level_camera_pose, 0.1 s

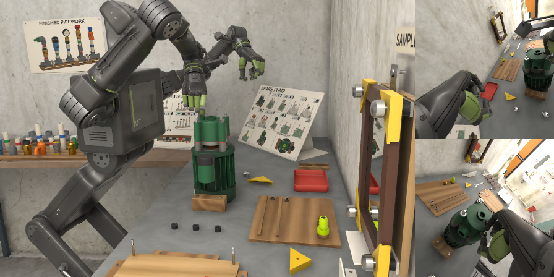R -31 228 1156, 0 100 0, 6 0 -100, 7, tips 17 32 106, 18 63 108, 7 43 72, -10 41 64, -22 40 58. L 143 150 1369, -9 97 -24, -57 15 81, 9, tips 18 -30 106, 18 -64 108, 6 -44 74, -10 -40 66, -22 -39 60. Base. Camera 487, -1 25 97, 100 5 0
R492557539500600500506500400007t500500500i500500500m500500500r500500500l500500500 L536537592491597476443515581009t500500500i500500500m500500500r500500500l500500500 B500500500

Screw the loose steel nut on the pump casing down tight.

R492557539500600500519500402007t500499501i500499500m500501502r501500502l501500501
